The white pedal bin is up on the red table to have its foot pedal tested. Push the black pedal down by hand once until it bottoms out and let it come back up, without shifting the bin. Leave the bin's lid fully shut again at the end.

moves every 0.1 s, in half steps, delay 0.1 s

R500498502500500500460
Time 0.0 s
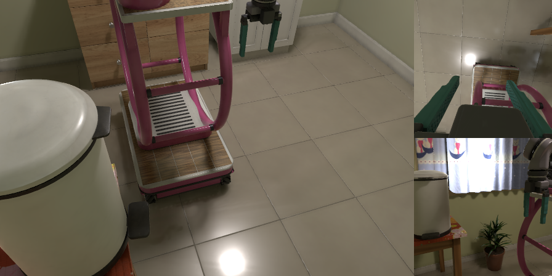C546 R536630461500600500405500469080e497482492

R490500487498504500460
R477504461494512501460
R461510432492520503500
R452512413488526504500
R445514402486530504500
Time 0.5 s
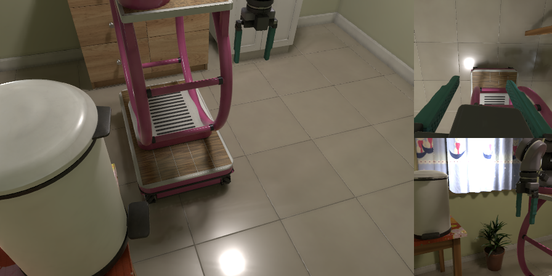C546 R529632449498600495402497482060e498484489

R443514401486532504460
R442516399486532504460
R443514401487530506500
R443516401487530506500
R443516401486530504500
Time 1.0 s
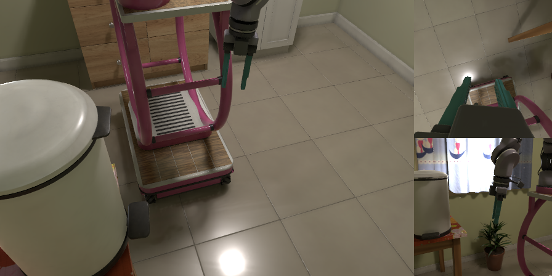C546 R514636422491599485401493511017e501491480

R441516401486530504500
R441516401486530504500
R443518403486530504500
R441518405484530504500
R439518403485530506500
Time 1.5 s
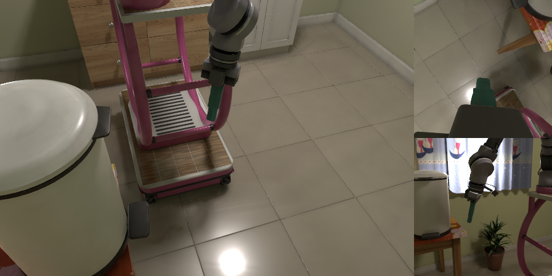C546 R500641398484596478407492536000e503500470

R441520405487532506500
R441522405486532504500
R440522407486530504500
R438524409486530504500
R436528410486530504500
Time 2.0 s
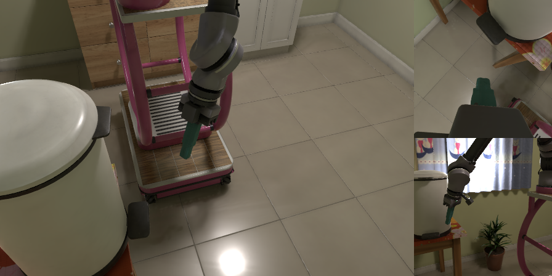C546 R483648370472592473423495564000e507520455

R441530417486528504500
R446530428488524504500
R457528447490520503500
R465526464492516503500
R479516481494510501500
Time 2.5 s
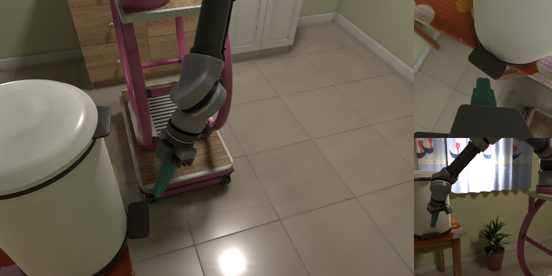C546 R470657353463589473439499579000e506538444

hold
R498496500498500500500
hold
hold
hold
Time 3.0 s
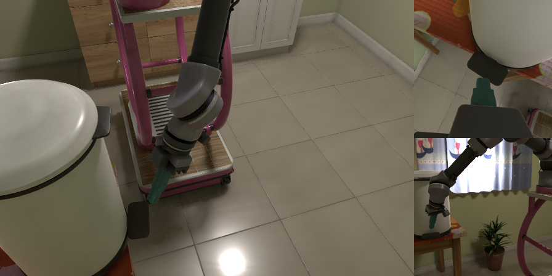C546 R469658352463588472440500580000e506539443

hold
R501494504
hold
R500494502
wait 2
R485506496
R468514488
